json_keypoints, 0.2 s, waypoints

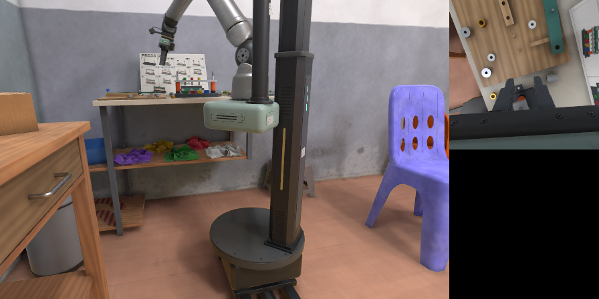R 635 -134 983, 24 13 -96, 53 -85 2, 31. Base. Camera -402 906 876, 51 -82 -26, -85 -52 -1
{"arm": {"points": [605.7, -149.2, 1098.6, 621.2, -112.4, 982.6, 648.1, -155.2, 983.7]}, "base": [0.0, 0.0, 0.000]}

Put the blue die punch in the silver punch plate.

{"arm": {"points": [641.2, -127.9, 1081.7, 667.6, -85.6, 969.6, 693.7, -129.0, 970.8]}, "base": [0.0, 0.0, 0.001]}
